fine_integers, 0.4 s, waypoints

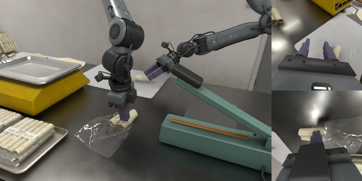R 517 -4 47, -19 2 -98, 98 -11 -19, 2. L 191 -4 77, 44 -72 -54, -86 -52 0, 47. Base. Camera 1076 210 433, -86 -27 -43, -30 95 1
51657,-416,4664,-22346,-19946,1948,159,19056,-439,7722,20953,-11817,11485,4725,0,0,0

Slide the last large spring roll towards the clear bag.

51698,-314,3669,-22465,-20052,1805,0,12281,-1537,6945,18526,-14307,10115,4725,-2,0,2
